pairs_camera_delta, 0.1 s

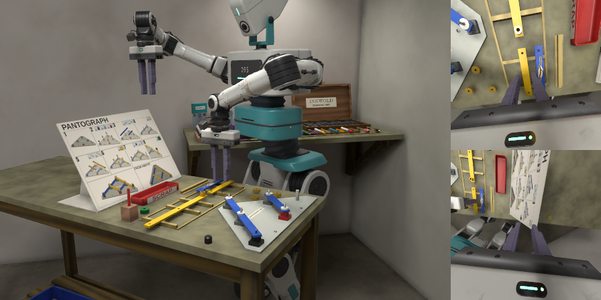R -292 -223 1485, 2 98 21, -84 -10 53, 31. L -14 94 1360, 2 98 21, -86 -9 51, 31. Base. Camera 435, -2 -98 -22

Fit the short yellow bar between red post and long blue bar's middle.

L: position x=+0 y=+14 z=+2 | base forward=+0 left=+0 turn_left=+0.0
